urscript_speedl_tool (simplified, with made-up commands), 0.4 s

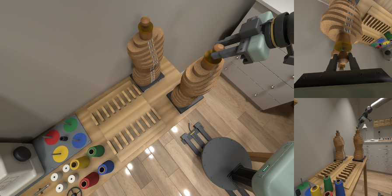R 211 342 276, -53 79 31, -42 7 -91, 32. Base. Camera 756, -2 94 34, 100 2 0

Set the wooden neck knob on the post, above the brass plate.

speedl(in_tool([0.013, 0.000, 0.016, 0.00, 0.00, 0.00]), a=5)
rq_move(255)
set_base([0.000, 0.000, 0.000])
